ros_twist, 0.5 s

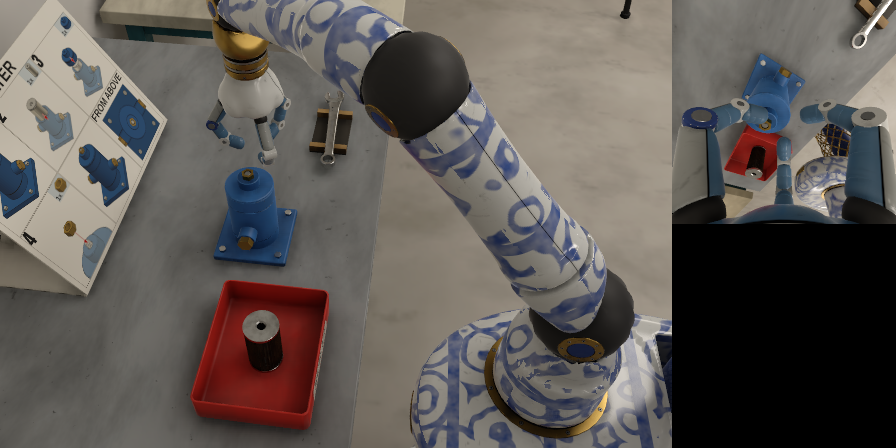R 495 -275 173, -1 -1 -100, -100 0 1, 40, tips 0 -28 133, 24 14 133, -24 14 133. Base. Camera 281 442 861, 8 -64 -76, -99 -13 0

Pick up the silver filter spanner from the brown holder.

twist: {linear: {x: -0.083, y: -0.259, z: -0.019}, angular: {x: 0.00, y: 0.01, z: 0.06}}
gripper: {position: 0.039}
thumb: {thumb_x: 0.000, thumb_y: 0.000, thumb_z: 0.000}
index: {index_x: 0.000, index_y: 0.000, index_z: 0.000}
middle: {middle_x: 0.000, middle_y: 0.000, middle_z: 0.000}
cmd_vel: {linear: {x: 0.000, y: 0.000}, angular: {z: 0.000}}
